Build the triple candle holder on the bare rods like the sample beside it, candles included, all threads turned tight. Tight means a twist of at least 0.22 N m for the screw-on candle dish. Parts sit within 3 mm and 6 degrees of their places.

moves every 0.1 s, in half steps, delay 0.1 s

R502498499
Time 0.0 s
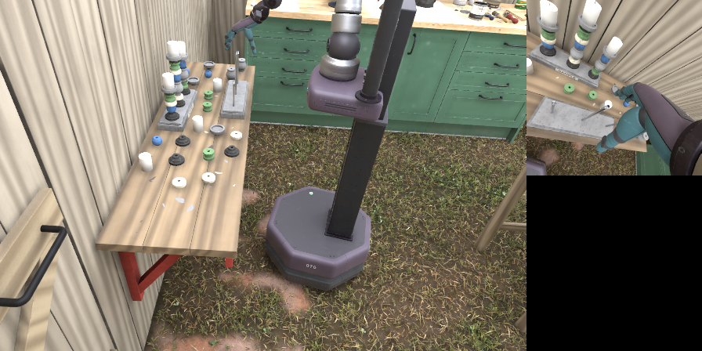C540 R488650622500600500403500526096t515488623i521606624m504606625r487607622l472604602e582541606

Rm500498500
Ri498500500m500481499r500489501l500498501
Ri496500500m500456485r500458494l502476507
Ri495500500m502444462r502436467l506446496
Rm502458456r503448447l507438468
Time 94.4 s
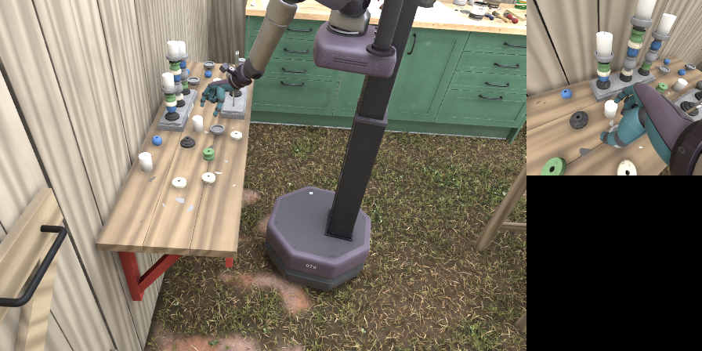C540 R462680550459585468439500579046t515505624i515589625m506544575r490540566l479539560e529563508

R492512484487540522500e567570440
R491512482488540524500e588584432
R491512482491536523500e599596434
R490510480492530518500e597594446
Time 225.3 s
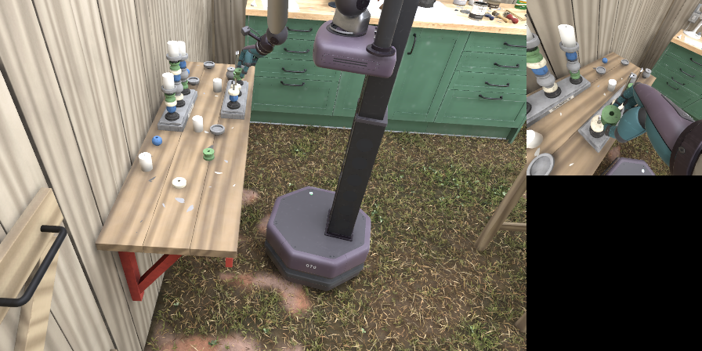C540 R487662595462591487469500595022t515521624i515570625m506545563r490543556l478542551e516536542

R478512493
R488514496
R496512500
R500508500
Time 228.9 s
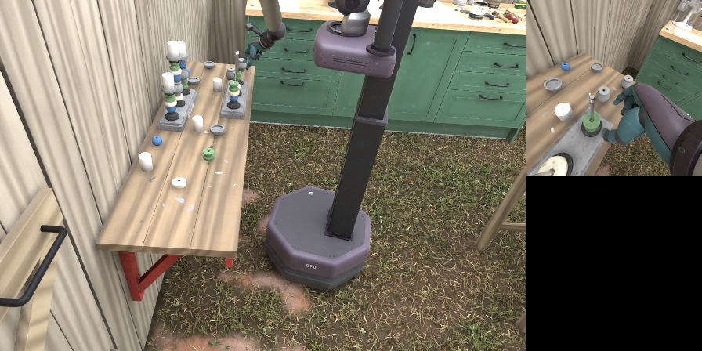C540 R492678656461591491480501598036t515512624i515582625m506543574r490541566l479539560e500557595

R437530599503508501500
R438538579503508501500
R452542553501508502500
R469538531
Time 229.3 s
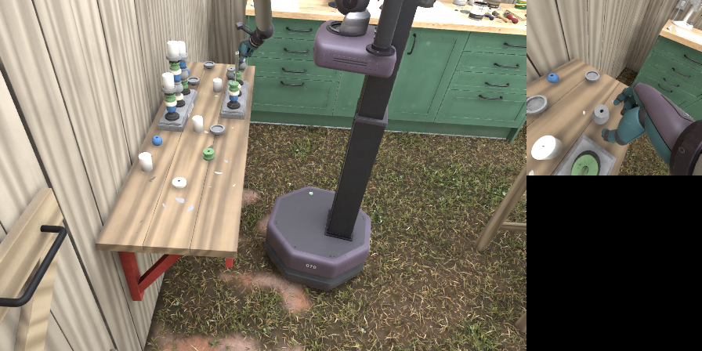C540 R482684671460591493484500599036t515512624i515582625m506543574r490541566l479539560e501563604

R485526512
hold
R500502500
hold
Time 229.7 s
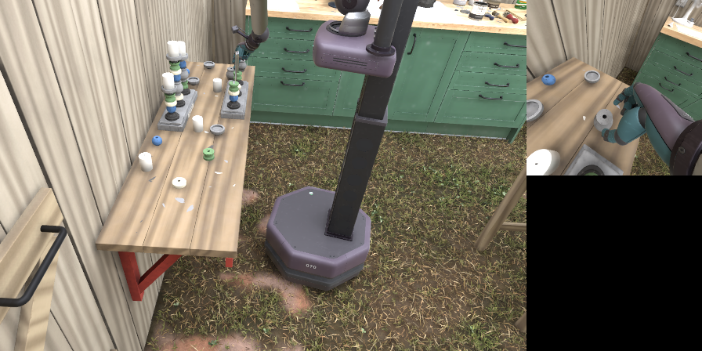C540 R480688673460591494485500599036t515512624i515582625m506543574r490541566l479539560e501567605

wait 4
R501498497
hold
hold
hold
R497514499
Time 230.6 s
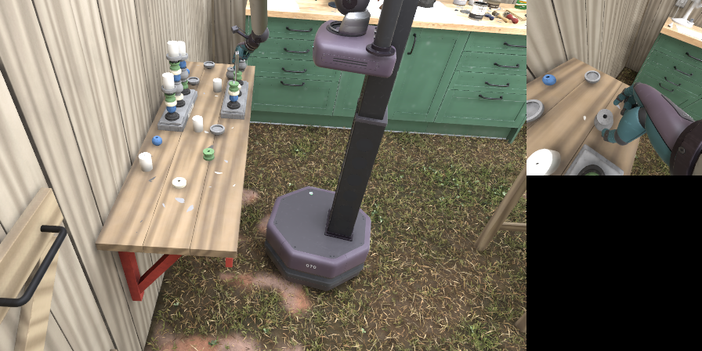C540 R479688673460591494485500599036t515512624i515582625m506543574r490541566l479539560e501567604

R490528497t500505500i500495500e491536493
R486540497
R486538497i500495500
R492526497t500504500i500495500
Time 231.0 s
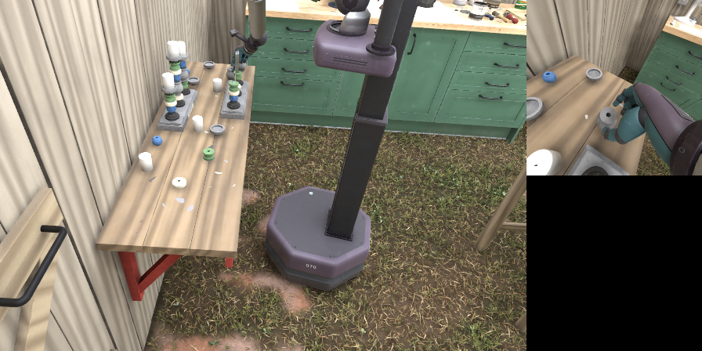C540 R477693673460591494485500599030t515516624i515578626m506543574r490541566l479539560e499572603

Ri500494500
Rt500504500i500494500
Rt500504500i500494500
Rt499500500i500498500
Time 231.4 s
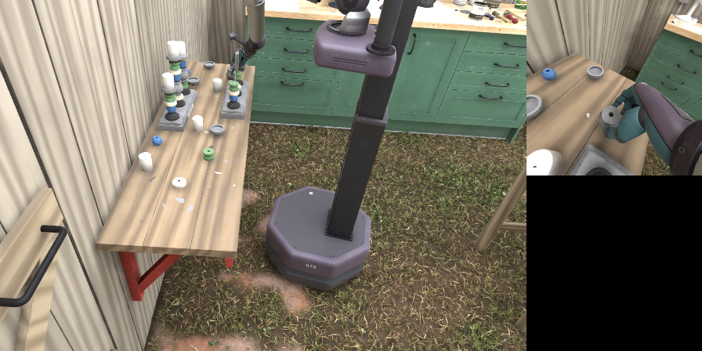C540 R477695672460591494485500599025t515518624i515573626m506543574r490541566l479539560e499574603

Rt500505499i501493498m500500499r500500499l500500499
Rt501511498i502488497m500500497r500500497l500500497
R500496500t501515497i502485496l501500497
R501482497i501487497m500500497r500500497
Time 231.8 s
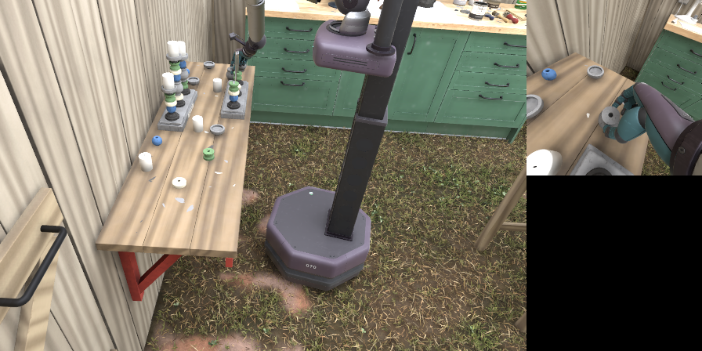C540 R477695672460591494485500599023t515519624i515571625m506543572r490541564l479539558e499574603

R502462493t501515497i501486497m500500497r500500497l501501497
R504432481m500500497
R503406469m500500497r500500497
R502386461m500500497r500500497l500500498e515392456
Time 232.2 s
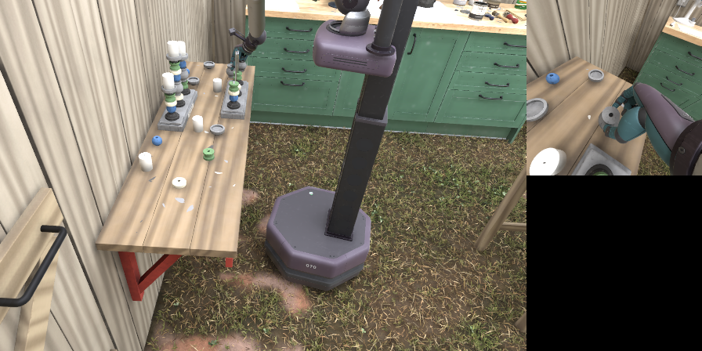C540 R477685670459591494486500599022t515520624i515571625m506543568r490541560l479540555e500564601

R499376458
R497372458m500500497r500501497l500500498
R498372460
R501374457
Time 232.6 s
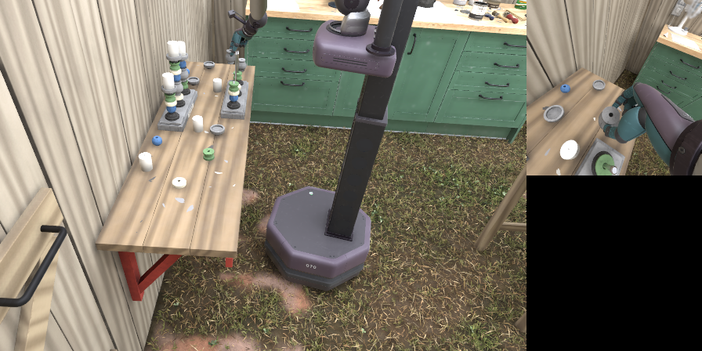C540 R476664663459591494486500599022t515520624i514571625m506544565r491541557l479540552e505544592

R507380450m500501498r499501499l500501499
R517392438
R529408425e562416421
R543426411
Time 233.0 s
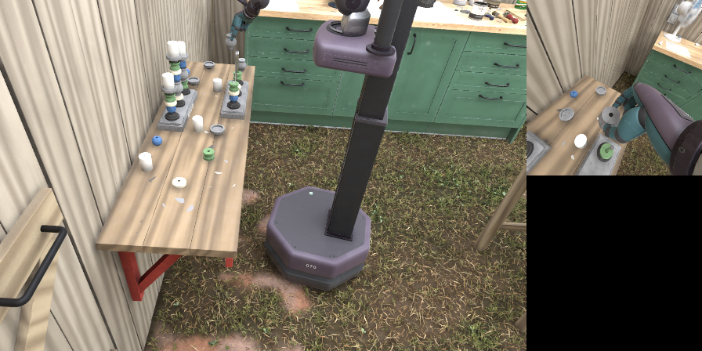C540 R478645653460591494486500599023t515520624i514571625m506544563r490542557l479541551e516525582

R555438402m500501500r500501499l500501499
R563452395
R566462391
R557474397
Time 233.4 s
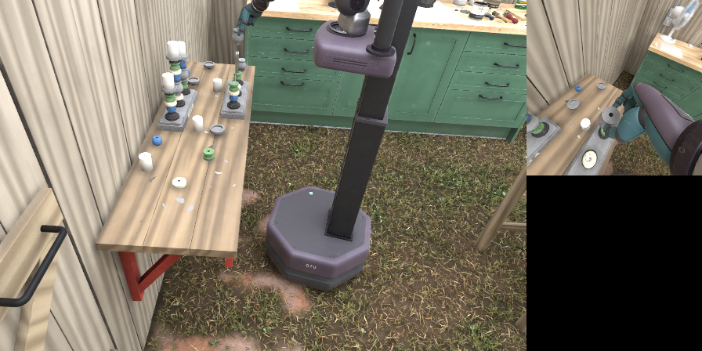C540 R488635635459591494486500599023t515520624i514571625m506545563r490543556l478542551e527516565

R542482409
R526492432
R511498455
R504500477
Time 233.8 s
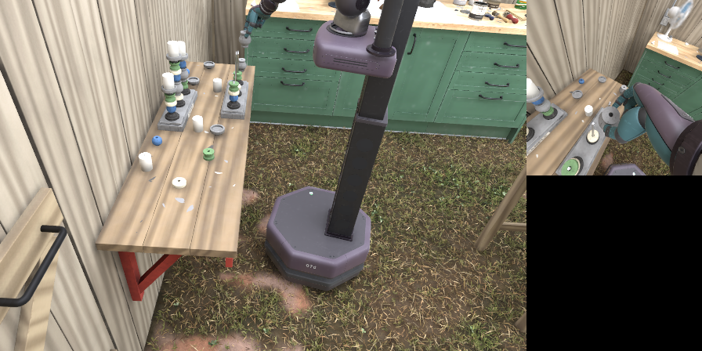C540 R493633621459591494486500599023t515520624i514571625m506545563r490543556l478542551e534514552

hold
hold
hold
hold
hold
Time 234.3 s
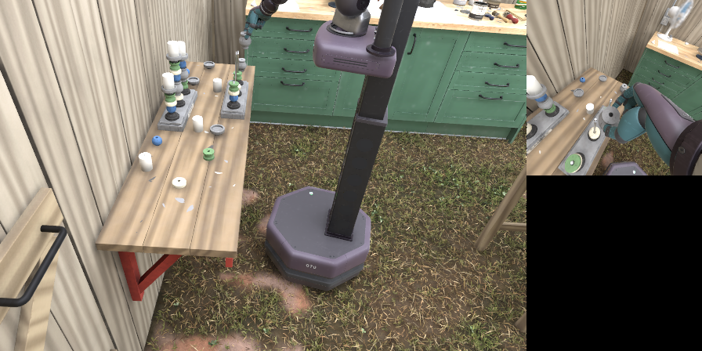C540 R493633620460591494485500599023t515520624i514571625m506545563r490543556l478542551e535514551

hold
R503500503
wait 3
R485500501
R470500499
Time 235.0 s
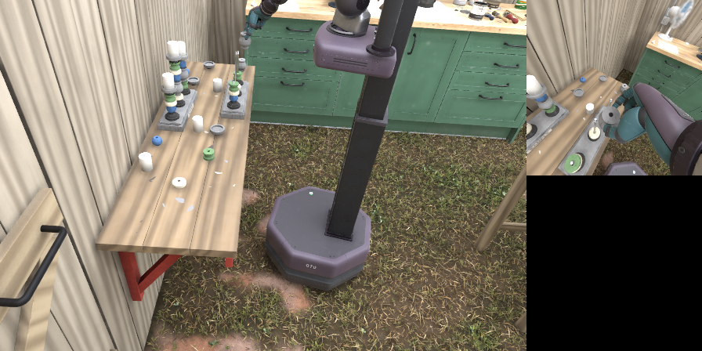C540 R493634620460591494485500599023t515520624i514571625m506545563r490543556l478542551e534514551

R459502499
R461506498
R472510500
R483510500
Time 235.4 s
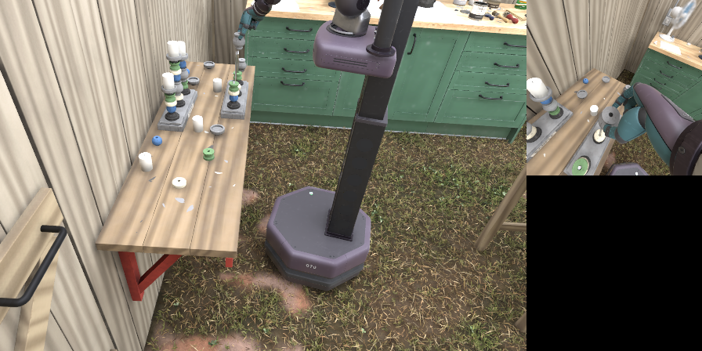C540 R486635620460591494485500599023t515520624i514571625m506545563r490543556l478542551e531516550

R494508502
hold
R503504501
R503506501
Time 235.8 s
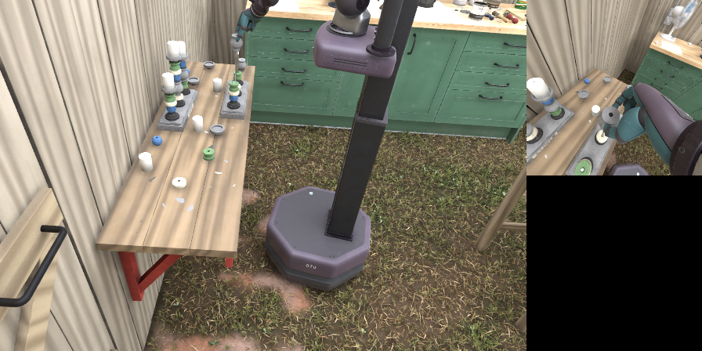C540 R485636620460591494485500599023t515520624i514571625m506545563r490543556l478542551e530518549

R503510501
R503512501
hold
hold
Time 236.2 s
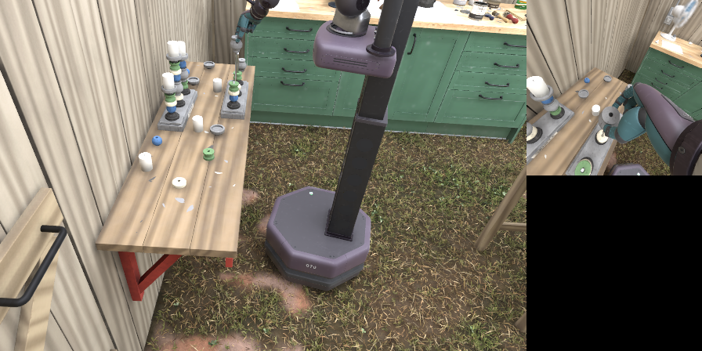C540 R485638620460591494485500599023t515520624i514571625m506545563r490543556l478542551e528519550

hold
R505514502
R503528503e471528496
R503542503
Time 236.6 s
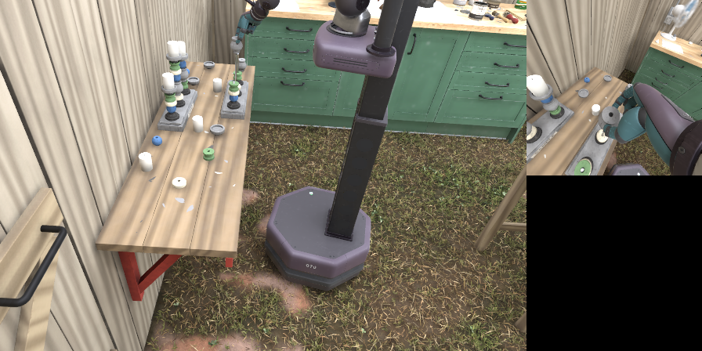C540 R485640620460591494485500599023t515520624i514571625m506545563r490543556l478542551e526521549

R503546501
R504546500
R504546500
R505550502
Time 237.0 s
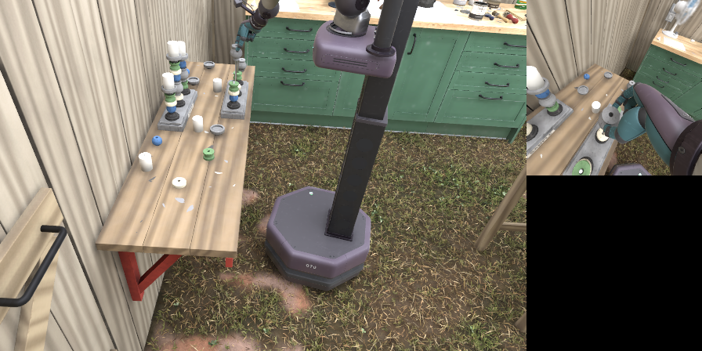C540 R485648620460591494485500599023t515520624i514571625m506545563r490543556l478542551e519528549

R503558501
R503574501
R503588501e443592496
R503592501e445598495
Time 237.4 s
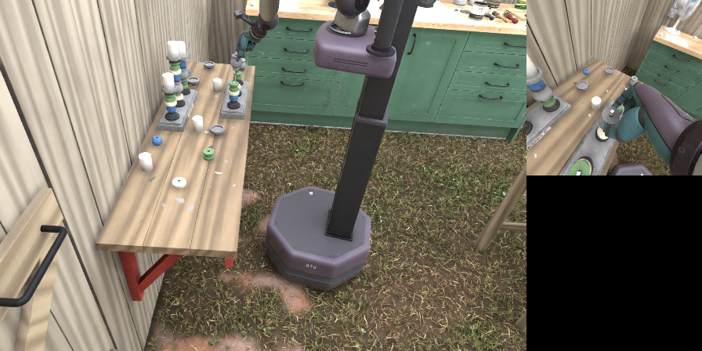C540 R485658620460591494485500599023t515520624i514571625m506545563r490543556l478542551e513536549

R503584501e455592494
R504564500e469570497
R504544500t501511498i502490498e481548496
R504524500t500504500i500497500e491526499
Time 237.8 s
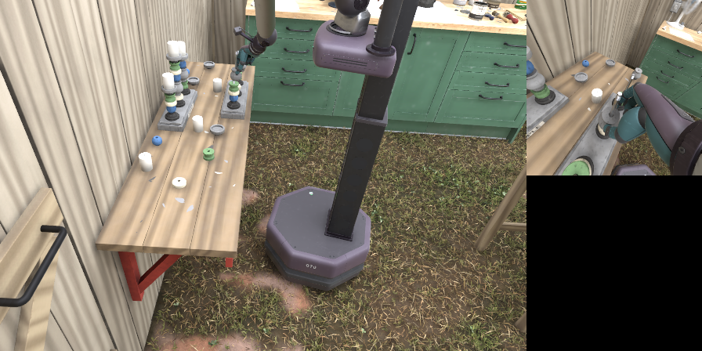C540 R485672620460591494485500599023t515520624i514571625m506545563r490543556l478542551e504552548

R503510501t500499500i500501500e496512500
Rt500497500i500503500e498504501
Rt500495500i500505500
Rt500492500i500509500m500499505r500499504l500498504
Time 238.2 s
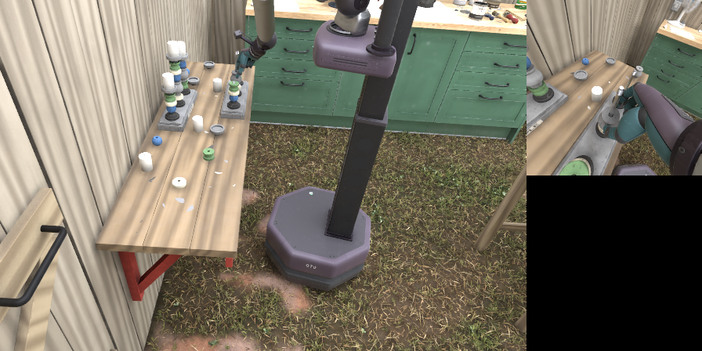C540 R485674620460591494485500599028t515517624i515574625m506545563r490543556l478542551e503556548

Rt500495500i500507500m500498507l500499503
Rm500498507r500498507l501498506
R503498503m500500506r500500504l501499503
R515492505m500500505r500500504l500500502
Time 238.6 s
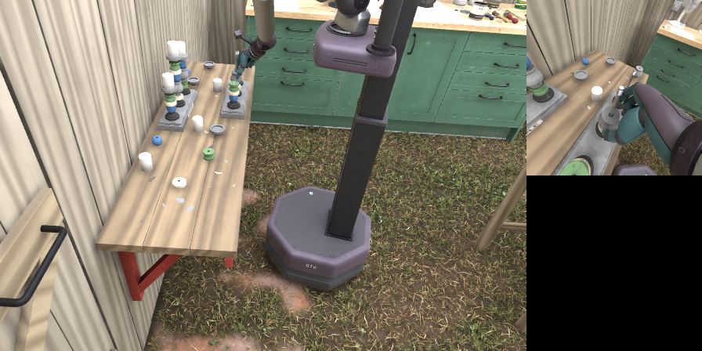C540 R485674620460591494485500599035t515512624i515581625m506543571r490541562l479539556e503556548

R528488511t500499500i500501500r500500502l500500502
R540488521r500500502
R547494533r500500502
R550504554l501500502e478516560
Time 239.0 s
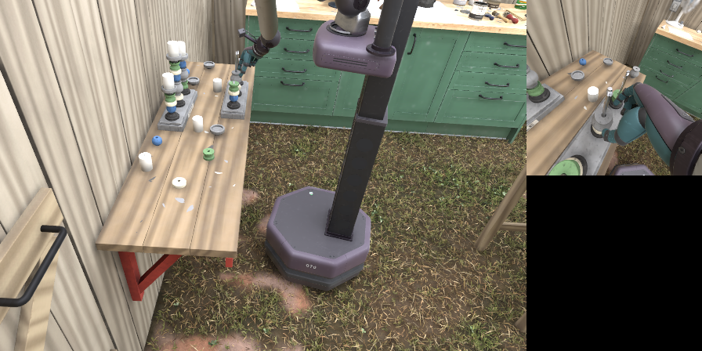C540 R490673623460591494485500599036t515511624i515582625m506543574r490541565l478539558e502554552

R547514572r500499501e472528579
R534518596r500499501e472534601
R518520615500504500500e478528616
R504518629500506500500e486524621
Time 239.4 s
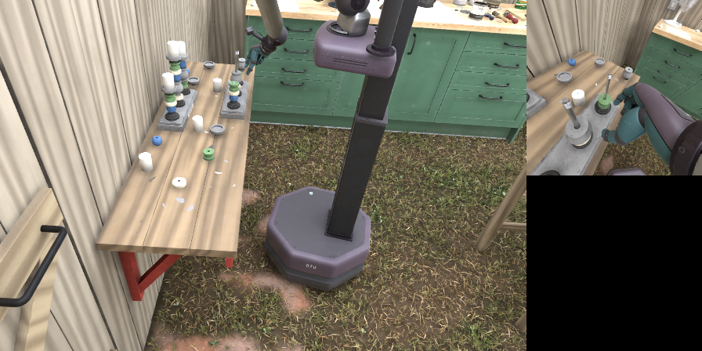C540 R496675635460591494486500599037t515511624i515582625m506543574r490540566l479539560e499558563

R494518635500506500500e494518620
R491518638500506500500e502522617
R491520640500506500500e510522616
R493522640500506500500e516526614
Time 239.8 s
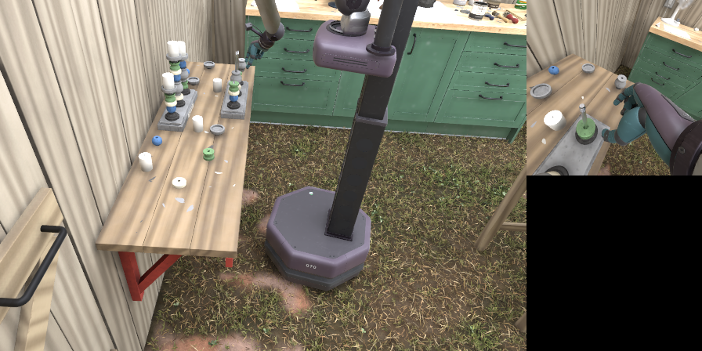C540 R494679661459591495490501599037t515511624i515582625m506543574r490540566l479539560e497563589

R493524640500506500500e520530610
R491522638e529528609
R490520637502504499500
R492516625502504499500
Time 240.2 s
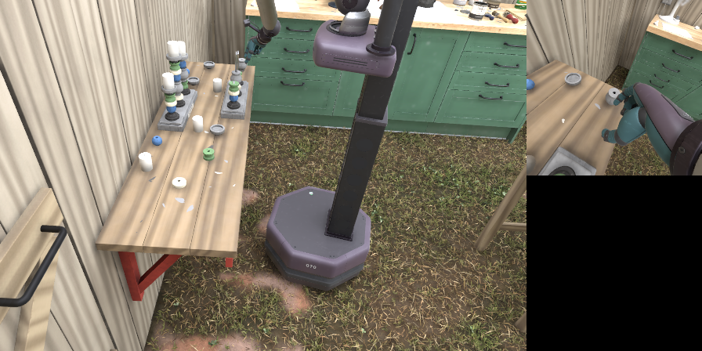C540 R493683682459591496492501600037t515511624i515582625m506543574r490540566l479539560e500567604

R495512609
R497516576
R497520548501502502500
R499516520
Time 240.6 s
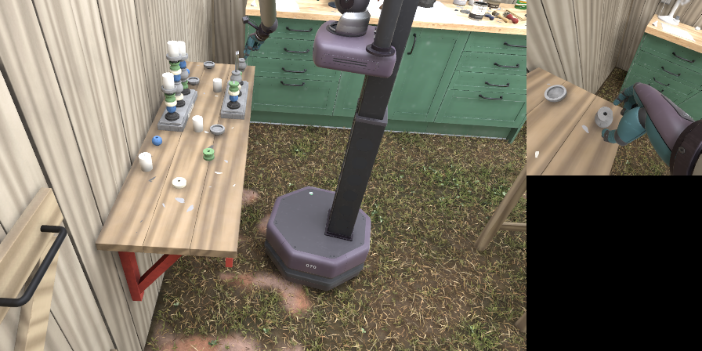C540 R492686700460592497493501600037t515511624i515582625m506543574r490540566l479539560e507570620

hold
hold
R502498499
hold
hold
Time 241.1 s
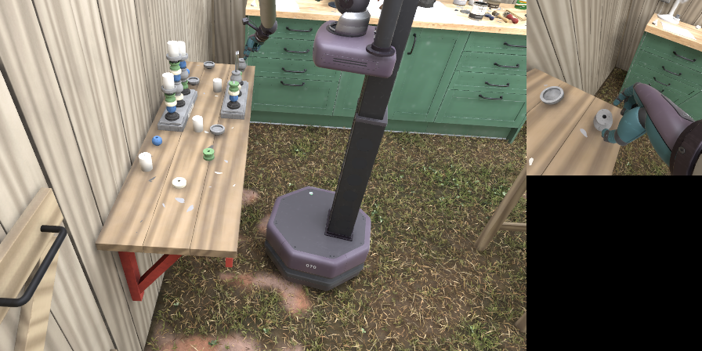C540 R491688702459591497494501600037t515511624i515582625m506543574r490540566l479539560e508572622

hold
hold
R500498496
hold
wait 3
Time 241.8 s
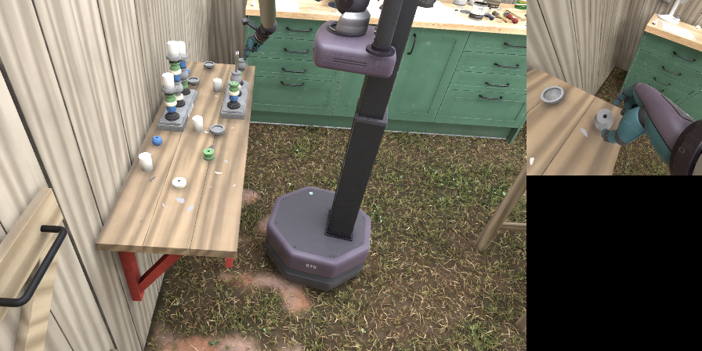C540 R491688701459591497494500600037t515511624i515582625m506543574r490540566l479539560e508572622

R495512498
R489528498t500505500i500495500e490534491
R484540498e491544493
R484538498t500505500i500495500
R489526498t500504500i500495500
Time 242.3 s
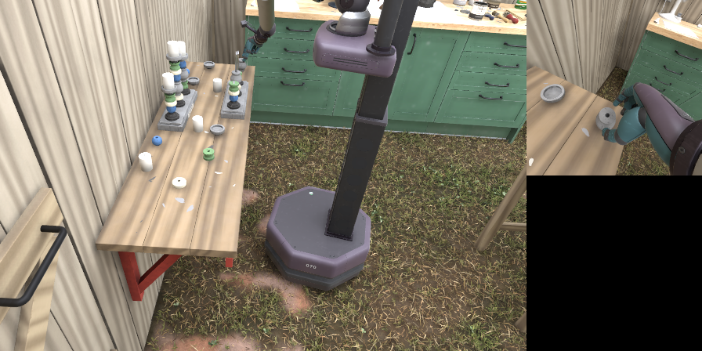C540 R490691701459591497494501600032t515514624i515578625m506543574r490540566l479539560e507576621

Rt500504500i500495500
Ri500495500
Rt500504500i500495500
Rt500499500i500499500
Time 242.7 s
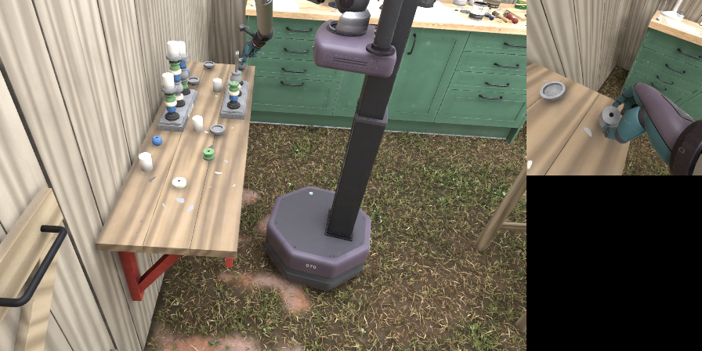C540 R488695701459591497494501600025t515518624i515574625m506543574r490540566l479539560e507580621

Rt500505499i501494499m500500499r500500499l500500499
Rt501511498i502489498m500500497r500500497l500500497
R501496497t501515498i502486497
R502484495m500500497r500500497
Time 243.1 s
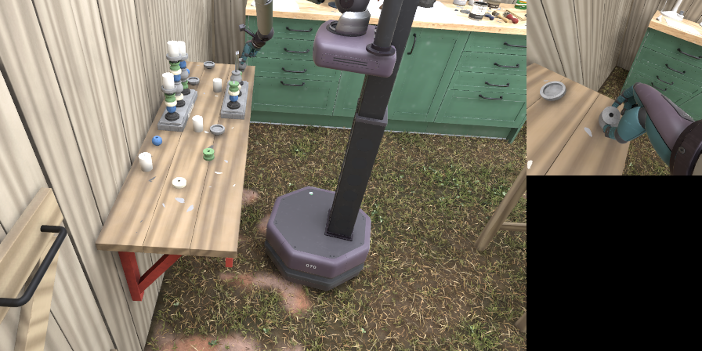C540 R488695701459591497494501600023t515520624i515572625m506543572r490540564l479539558e507580621

R503468486t501515498i501485497m500500497r500500497l501501498
R507448467t501514497m500500497l501501498
R511436444m500500497r500500497l501501498
R516424423m500500497r500500497l500500498e476428432
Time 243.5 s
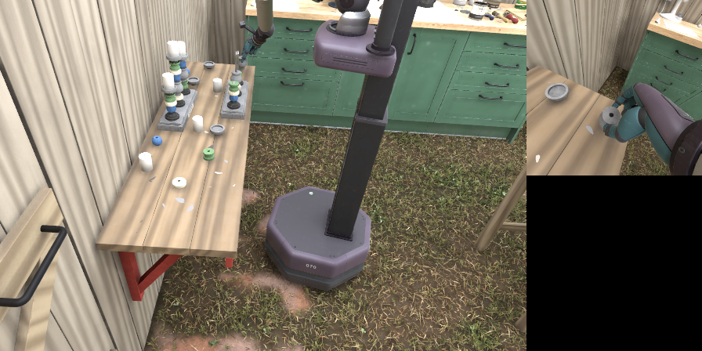C540 R489689698459591497494500600022t515521624i515571625m507543568r490540561l479540555e506575619

R517418410
R518414407m500500497r500501497l500500498
R517412410
R517412410
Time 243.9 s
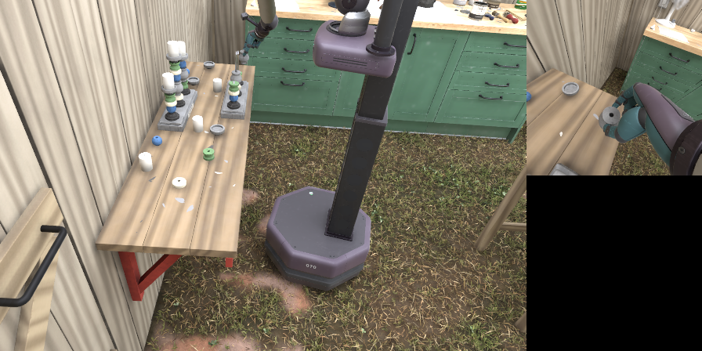C540 R492673681459591498494500600022t515520624i514571625m507544565r490541558l479540553e502558604

R517412410m500501498r499501499l500501499e511410417
R518412407
R520414407
R519414409r500501499l500501499
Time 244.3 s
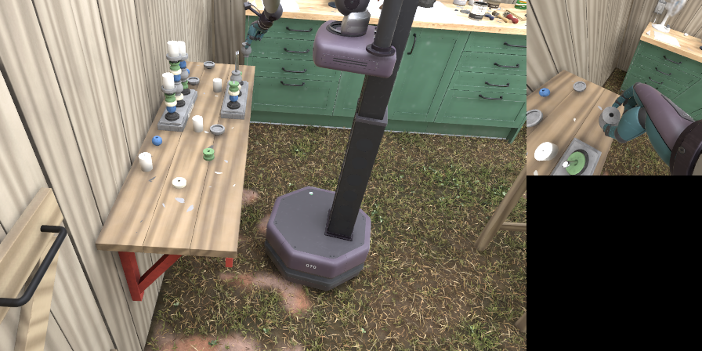C540 R494658666459591498494500600022t515520624i514571625m507544563r490542557l478541552e505542589

R515416411
R507428416
R499444423e542442420
R493466443
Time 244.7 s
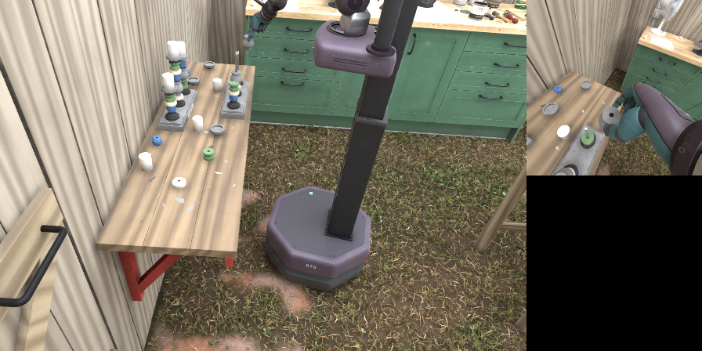C540 R496645651459591497494500600022t515520624i514571625m507544563r490542556l478542551e513528574

R489480461
R491492482
hold
hold
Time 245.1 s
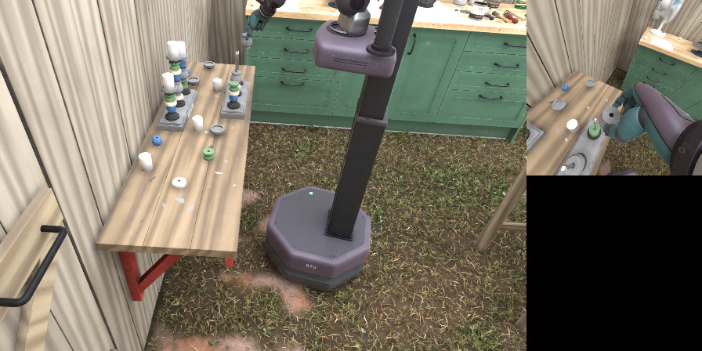C540 R494643646459591497494500600022t515520624i514571625m507544563r490542556l478542551e516526569

hold
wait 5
R485500501
R469502503
R458504501
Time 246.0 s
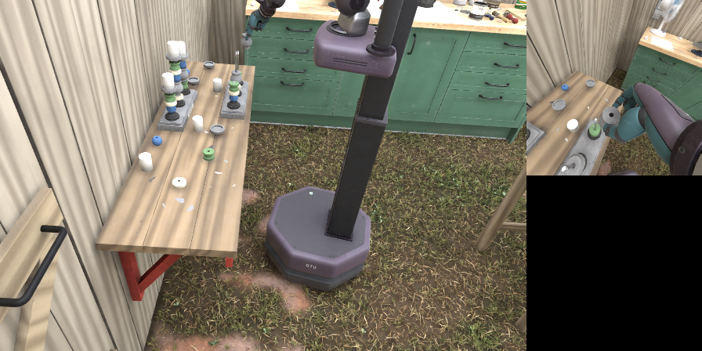C540 R494643646459591497494500600022t515520624i514571625m507544563r490542556l478542551e516526569

R458506501
R470508501
R484510502
R494510502
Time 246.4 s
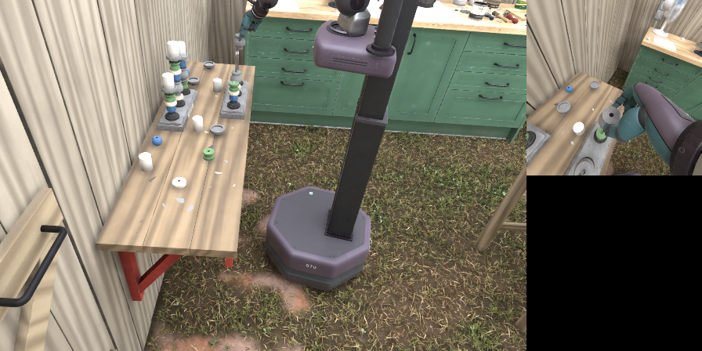C540 R486644646459591497494500600022t515520624i514571625m507544563r490542556l478542551e514528568

R501508502
R502510499
R502516499
R502526499t500514497m500501500r500501500
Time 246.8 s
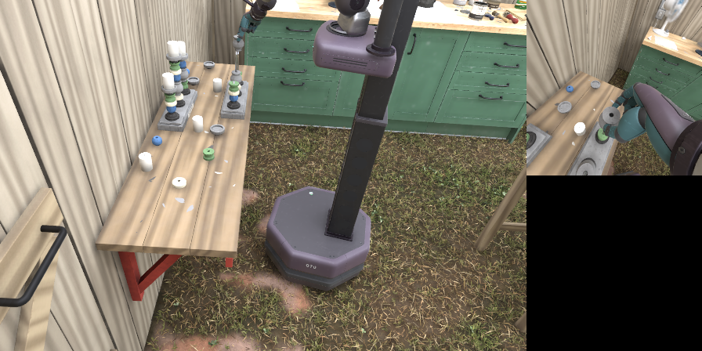C540 R485646646459591497494500600022t515520624i514571625m507544563r490542556l478542551e513530568

R503534501
R505538502
R505540502e470548494
R504542500e470550494
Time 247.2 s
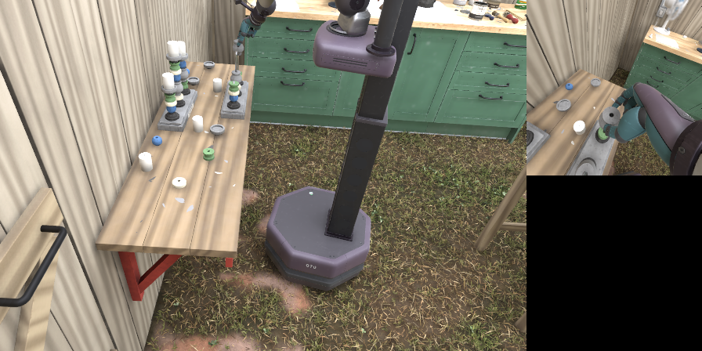C540 R485652646459591497494500600023t515520624i514571625m507545563r490543556l478542551e508537568

R502544499
R502544499
R504548500
R504554500
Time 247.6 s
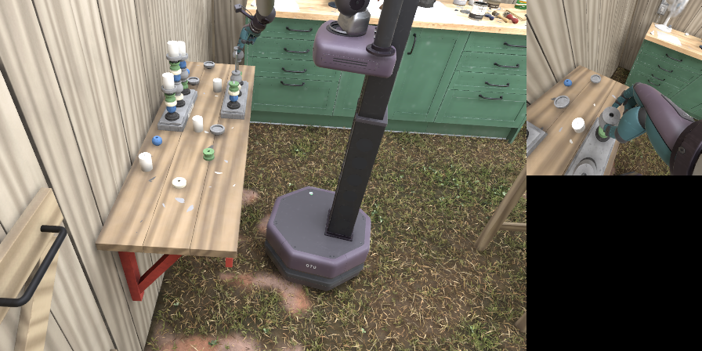C540 R485659646459591497494500600023t515520624i514571625m507545563r490543556l478542551e504543568

R504558500
R503550501
R503536501t500511498i502489498
R503520501t500504499i501496499
